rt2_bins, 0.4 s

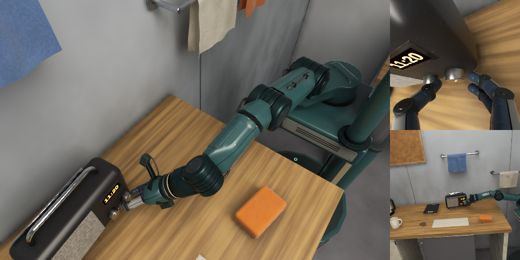R 318 682 57, 65 44 -62, 11 -86 -50, 36, tips 0 -26 122, 10 24 123, -10 25 123. Camera 9 811 714, 38 -48 -79, -80 -60 -1

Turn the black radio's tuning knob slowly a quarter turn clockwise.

0 130 128 128 127 126 130 228 128 139 128 128 117 128 128 118 128
